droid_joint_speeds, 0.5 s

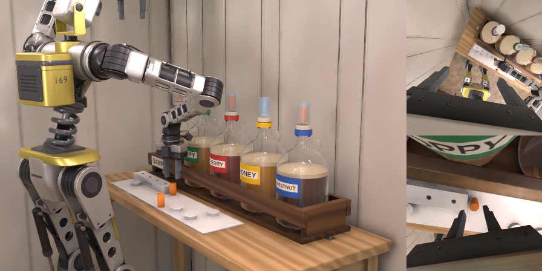R joints 66 39 -106 106 62 -67 70, 354 -145 84, 0 0 -100, 10 -99 0, 39. L joints 150 12 -127 57 -32 110 -145, 427 123 671, 0 0 -100, 0 -100 0, 110. Torso joints 462. Base. Camera -1051 -1481 589, 75 63 -18, 64 -77 -1

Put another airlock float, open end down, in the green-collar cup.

[-0.09, -0.05, -0.02, -0.13, -0.06, 0.08, -0.03, 0.64, 0.00, 0.00, 0.00, 0.00, 0.00, 0.00, 0.00, 0.00, 0.000, 0.000, 0.000, 0.000]
